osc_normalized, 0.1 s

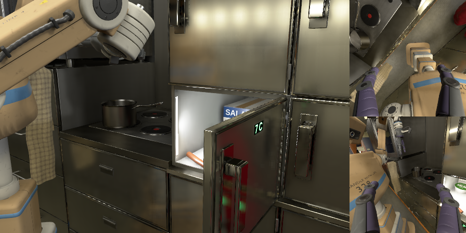R 366 -179 1270, -17 98 -12, 97 14 -20, 126, tips 0 -74 146, 0 74 147. L 277 207 1320, 0 0 -100, 0 -100 0, 126, tips 0 75 146, 0 -74 147. Camera 408 -877 1275, 14 96 -23, 99 -15 -1

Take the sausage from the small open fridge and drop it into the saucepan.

[-0.001, -0.001, -0.003, 0.000, 0.001, 0.001, -1.00, 0.000, 0.006, 0.000, 0.000, -0.006, 0.000, -0.001, 0.000, -0.001, 0.000, 0.001, 0.000, -1.00, 0.000, -0.006, 0.000, 0.000, 0.006, 0.000]
